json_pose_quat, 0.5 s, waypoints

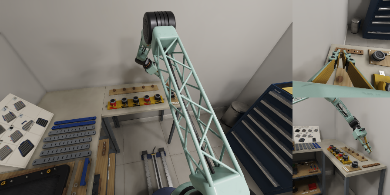R 1048 -139 125, 19 -64 -74, -98 -7 -19, 9. Base. Camera 62 196 780, 72 -13 -68, -17 -99 0
{"arm": {"position": [1.048, -0.139, 0.125], "rotation": [0.171, 0.660, -0.659, 0.318], "gripper": 0.009}, "base": [0.000, 0.000, 0.000]}

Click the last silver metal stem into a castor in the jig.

{"arm": {"position": [0.934, 0.028, 0.124], "rotation": [-0.016, 0.509, -0.799, 0.320], "gripper": 0.000}}
